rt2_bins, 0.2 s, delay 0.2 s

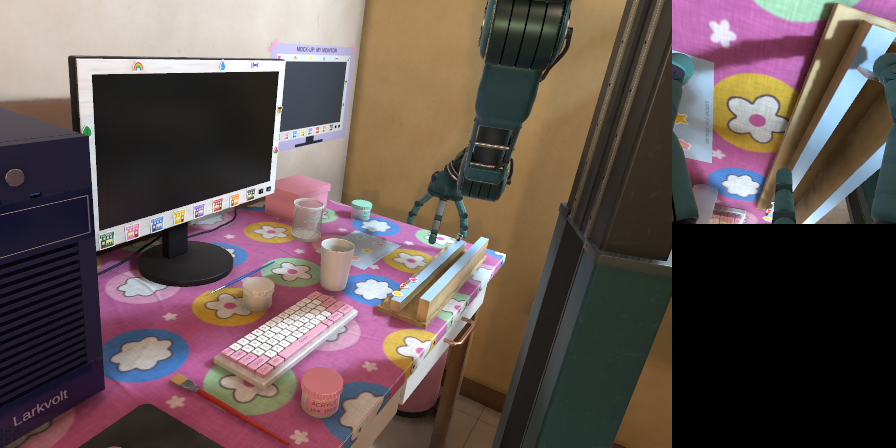R 116 -500 72, 7 8 -99, -82 57 -1, 148, tips 0 -84 152, 73 42 152, -73 42 153. Base. Camera 188 798 548, 14 -92 -36, -98 -19 11

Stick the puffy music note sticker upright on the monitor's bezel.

0 126 125 126 128 128 128 0 128 128 128 128 128 128 128 128 128 128 128 128
